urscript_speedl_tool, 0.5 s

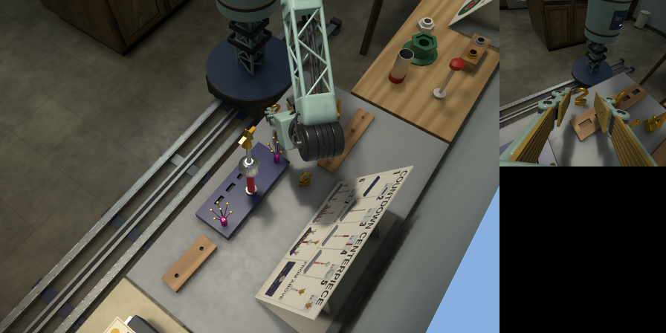R 60 961 718, -20 65 73, 96 0 27, 51. Base. Camera 1077, -3 87 48, 100 4 0

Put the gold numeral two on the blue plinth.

speedl(in_tool([-0.002, -0.001, 0.024, 0.00, 0.00, 0.00]), a=5)
rq_move(182)
set_base([0.000, 0.000, 0.000])
